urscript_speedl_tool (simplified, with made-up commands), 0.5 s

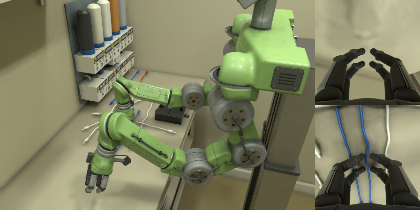R -145 852 1090, 0 100 0, 94 0 -34, 11, tips 18 -13 146, 18 13 146, -18 13 147, -18 -13 147. L -206 742 665, -34 94 -7, 21 0 -98, 10, tips 18 13 147, 18 -13 146, -18 -13 147, -18 13 147. Base. Camera 1691, 0 54 84, 100 -1 0

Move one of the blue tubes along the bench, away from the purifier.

right: speedl(in_tool([-0.002, 0.001, 0.012, 0.00, 0.00, 0.00]), a=5)
right: rq_move(239)
right: set_thumb([0.000, 0.004, 0.000])
right: set_index([0.000, -0.004, -0.001])
right: set_middle([0.000, -0.004, -0.001])
right: set_ring([0.000, 0.005, -0.001])
left: speedl(in_tool([0.000, 0.000, 0.000, 0.00, 0.00, 0.00]), a=5)
left: rq_move(233)
left: set_thumb([0.000, 0.000, 0.000])
left: set_index([0.000, 0.000, 0.000])
left: set_middle([0.000, 0.000, 0.000])
left: set_ring([0.000, 0.000, 0.000])
set_base([0.000, 0.000, 0.000])
